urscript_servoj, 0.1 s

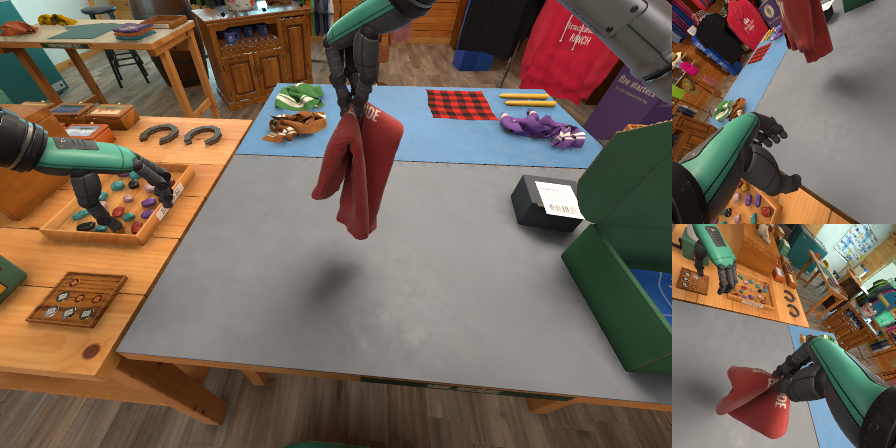R joints 94 24 -62 88 82 -81 7, 527 26 332, 1 0 -100, 57 82 0, 0, tips 15 38 125, 24 50 126, 5 52 125, -13 47 121, -28 49 109. L joints 120 98 -107 118 103 -62 -23, 420 349 203, 0 0 -100, -76 65 0, 60, tips 15 -9 124, 21 -84 125, 4 -85 125, -13 -85 121, -28 -87 109. Torso joints 254. Base. Head 6 40. Camera 134 8 507, 68 7 -73, 10 -100 -1
servoj([1.6493, 0.4151, -1.0750, 1.5415, 1.4272, -1.4082, 0.1206]) # right
rq_move(255) # right
set_thumb([0.015, 0.038, 0.125]) # right
set_index([0.024, 0.050, 0.126]) # right
set_middle([0.005, 0.052, 0.125]) # right
set_ring([-0.013, 0.047, 0.121]) # right
set_little([-0.028, 0.049, 0.109]) # right
servoj([2.0872, 1.7130, -1.8666, 2.0622, 1.8043, -1.0775, -0.3942]) # left
rq_move(95) # left
set_thumb([0.015, -0.009, 0.124]) # left
set_index([0.021, -0.084, 0.125]) # left
set_middle([0.004, -0.085, 0.125]) # left
set_ring([-0.013, -0.085, 0.121]) # left
set_little([-0.028, -0.087, 0.109]) # left
set_torso([0.254])
set_base([0.000, 0.000, 0.0000])
set_head([0.0969, 0.7008])

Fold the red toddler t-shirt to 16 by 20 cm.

servoj([1.6370, 0.4412, -1.0344, 1.5421, 1.5129, -1.4421, -0.0133]) # right
set_thumb([0.019, 0.069, 0.112]) # right
set_index([0.019, 0.034, 0.119]) # right
set_middle([0.005, 0.045, 0.122]) # right
set_ring([-0.013, 0.048, 0.121]) # right
set_little([-0.027, 0.050, 0.109]) # right
set_index([0.021, -0.085, 0.125]) # left
set_little([-0.027, -0.087, 0.110]) # left
set_base([0.000, 0.000, -0.0001])
